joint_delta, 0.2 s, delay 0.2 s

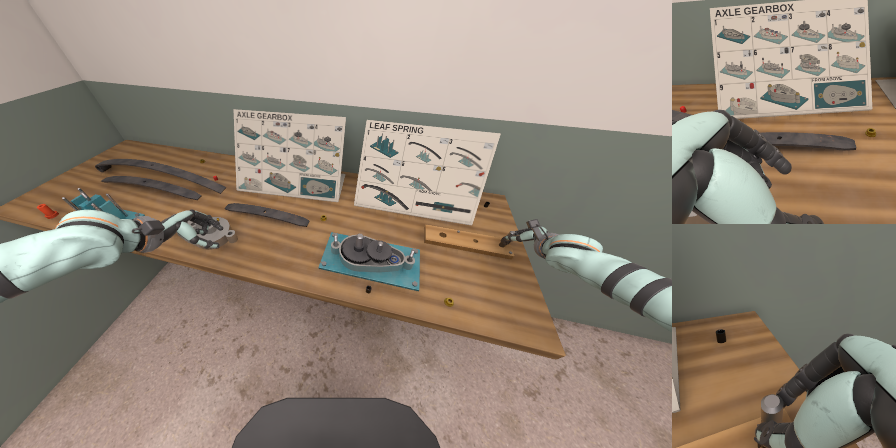R joints 28 74 -41 81 37 -33 128, 570 -522 70, 58 33 -75, 50 -87 0, 3, tips 12 27 104, 14 48 106, 6 37 56. L joints 23 88 -28 122 76 -35 83, 465 273 192, 12 -63 -77, -98 -18 0, 25, tips 13 -13 104, 13 -65 106, 5 -36 62. Torso joints 282. Base. Head 0 41. Camera 121 0 590, 69 0 -72, 0 -100 0

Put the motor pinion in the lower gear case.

R504518502517521489498497t503518494i503483493m500500497 L499501500500500501500499t500500500m500500500 B500500500
